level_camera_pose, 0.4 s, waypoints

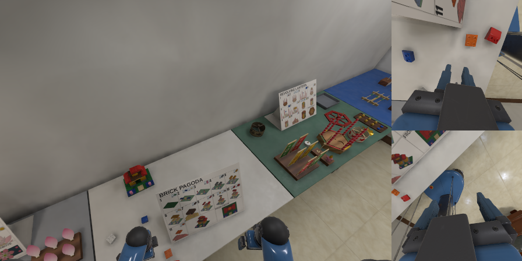R 221 774 123, 0 100 0, 100 0 -3, 94. L -201 908 130, -1 100 0, 34 1 -94, 28. Base. Camera 992, 0 73 68, 100 0 0
R555693281500600500600500497094 L450727283499600500534501406028 B500500500

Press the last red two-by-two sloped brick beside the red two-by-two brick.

L469731274500600500522500402028
